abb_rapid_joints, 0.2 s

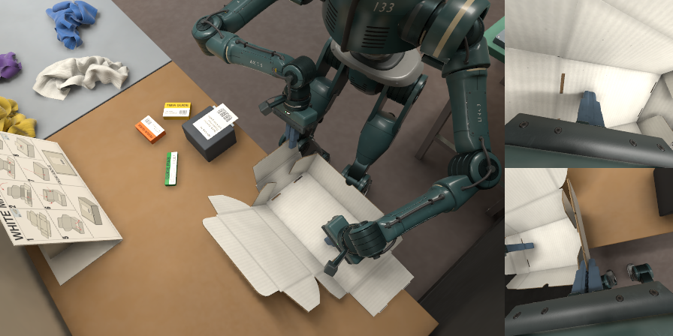R joints 77 17 -79 112 63 -94 102, 407 24 129, 29 14 -95, -16 -97 -19, 2. L joints 54 41 -53 72 84 -88 11, 525 246 16, -7 -37 -92, -18 -91 38, 0. Torso joints 362. Base. Camera 856 346 1001, -33 -35 -88, -65 76 -7
T_ROB_R: MoveAbsJ [76.5,16.6,-79.0,111.9,63.3,-93.9,101.8], vmax, fine, tool0;
T_ROB_R: g_MoveTo 2.4;
T_ROB_L: MoveAbsJ [54.4,41.2,-53.3,72.2,83.9,-87.5,10.6], vmax, fine, tool0;
T_ROB_L: g_MoveTo 0.0;
Set_torso [362.3];
Set_base [0.0,0.0,0.0];

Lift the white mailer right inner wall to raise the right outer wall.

T_ROB_R: MoveAbsJ [66.8,31.3,-74.9,122.9,56.7,-79.9,99.3], vmax, fine, tool0;
T_ROB_R: g_MoveTo 17.3;
T_ROB_L: MoveAbsJ [53.9,40.9,-53.8,71.5,83.5,-87.1,10.2], vmax, fine, tool0;
Set_base [0.2,0.0,0.0];
